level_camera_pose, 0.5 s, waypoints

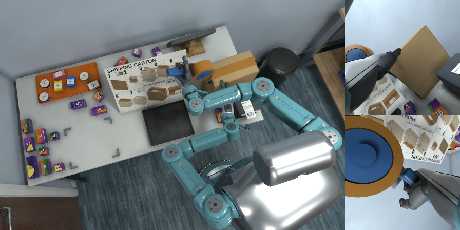R 39 1012 571, 7 -47 88, -71 60 38, 0, tips 1 32 121, 16 39 71, 5 38 66. L 249 1247 455, -4 89 46, 8 46 -88, 30, tips 55 -104 75, 27 -143 98, 4 -154 101. Base. Camera 2226, -1 96 30, 100 1 0
R510753393507453588429560538000t500500500i500500500m500500500 L562812364496589546508546412030t500500500i500500500m500500500 B500500500

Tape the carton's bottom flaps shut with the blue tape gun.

R511752394506452588431561538000t500501500i499500497m500504496 L562815363496591541508541409015t501500500i498504504m502519517
